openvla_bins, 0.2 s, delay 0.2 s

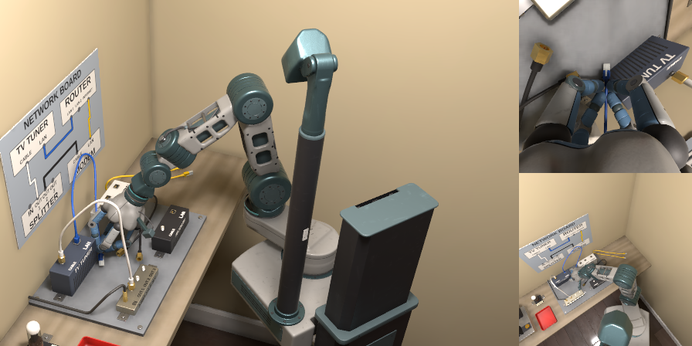R -404 181 1777, -58 73 36, -82 -50 -28, 11, tips 0 -16 158, 16 0 157, 0 14 157, -11 0 156. Base. Camera 1312, 7 -79 -61

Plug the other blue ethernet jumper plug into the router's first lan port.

130 127 127 128 128 128 0 128 128 128 128 128 128 128 128 128 128 128 128 128 128 128
